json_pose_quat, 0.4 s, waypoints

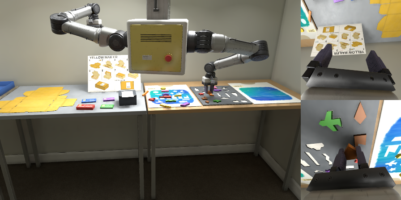R 357 -311 67, 0 0 -100, -33 95 0, 29. L 366 515 446, 0 0 -100, 0 100 0, 94. Base. Camera -1267 -189 613, 92 17 -36, 18 -98 -1
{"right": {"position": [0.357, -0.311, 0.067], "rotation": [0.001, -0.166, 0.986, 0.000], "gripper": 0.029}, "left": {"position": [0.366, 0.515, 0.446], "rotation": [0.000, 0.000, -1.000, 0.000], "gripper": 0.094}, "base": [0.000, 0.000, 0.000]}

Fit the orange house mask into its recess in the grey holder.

{"right": {"position": [0.351, -0.366, 0.067], "rotation": [0.001, 0.065, 0.998, 0.001], "gripper": 0.023}, "left": {"position": [0.366, 0.515, 0.447]}}
